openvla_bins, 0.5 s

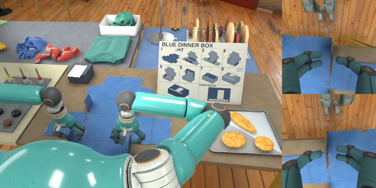R -52 199 925, 0 75 66, -99 -8 9, 31, tips 0 -25 129, 12 24 131, -12 23 131. L -293 187 957, 12 76 64, -98 0 18, 32, tips 0 25 130, 12 -24 131, -12 -24 130. Base. Camera 805, -5 -76 -65

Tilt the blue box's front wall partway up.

129 134 125 127 132 124 64 128 128 128 128 128 128 128 128 128 125 134 126 130 122 134 64 128 128 128 128 128 128 128 128 128 128 128 128
